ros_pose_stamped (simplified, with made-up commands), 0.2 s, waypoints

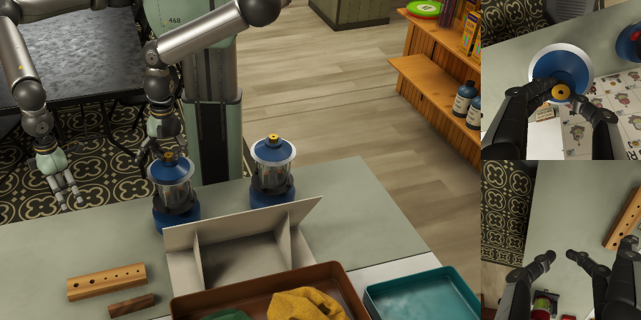R 532 -353 203, 0 0 -100, 75 66 0, 15, tips 0 -17 145, 23 96 135, 0 16 147, -23 103 129. L 456 -46 275, 0 -1 -100, -1 100 -1, 18, tips 0 18 144, 23 -15 146, 0 -18 147, -23 -84 142. Base. Camera 1528 268 1146, -77 -8 -63, -8 100 -2
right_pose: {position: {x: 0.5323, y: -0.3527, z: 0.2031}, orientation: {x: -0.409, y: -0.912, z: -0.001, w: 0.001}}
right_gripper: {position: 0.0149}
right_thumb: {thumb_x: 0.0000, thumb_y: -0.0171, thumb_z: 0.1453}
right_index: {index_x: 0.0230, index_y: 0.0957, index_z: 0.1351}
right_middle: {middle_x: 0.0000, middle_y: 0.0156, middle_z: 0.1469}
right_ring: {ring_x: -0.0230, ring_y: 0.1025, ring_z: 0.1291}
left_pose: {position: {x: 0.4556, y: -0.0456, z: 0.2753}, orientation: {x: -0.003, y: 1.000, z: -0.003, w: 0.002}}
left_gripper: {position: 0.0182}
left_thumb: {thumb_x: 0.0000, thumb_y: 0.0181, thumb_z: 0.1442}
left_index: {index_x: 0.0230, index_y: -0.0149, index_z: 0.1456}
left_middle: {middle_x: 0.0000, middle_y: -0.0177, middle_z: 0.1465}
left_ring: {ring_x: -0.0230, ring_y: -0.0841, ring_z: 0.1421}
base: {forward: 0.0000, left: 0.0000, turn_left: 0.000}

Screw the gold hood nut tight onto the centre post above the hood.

right_pose: {position: {x: 0.5320, y: -0.3528, z: 0.2032}, orientation: {x: -0.409, y: -0.912, z: -0.001, w: 0.000}}
right_thumb: {thumb_x: 0.0000, thumb_y: -0.0170, thumb_z: 0.1453}
right_index: {index_x: 0.0230, index_y: 0.0996, index_z: 0.1315}
right_middle: {middle_x: 0.0000, middle_y: 0.0163, middle_z: 0.1467}
right_ring: {ring_x: -0.0230, ring_y: 0.1021, ring_z: 0.1293}
left_pose: {position: {x: 0.4544, y: -0.0454, z: 0.2749}, orientation: {x: -0.006, y: 1.000, z: -0.002, w: 0.001}}
left_gripper: {position: 0.0185}
left_thumb: {thumb_x: 0.0000, thumb_y: 0.0192, thumb_z: 0.1442}
left_index: {index_x: 0.0230, index_y: -0.0158, index_z: 0.1455}
left_middle: {middle_x: 0.0000, middle_y: -0.0183, middle_z: 0.1460}
left_ring: {ring_x: -0.0230, ring_y: -0.0882, ring_z: 0.1391}
base: {forward: -0.0001, left: -0.0002, turn_left: 0.000}
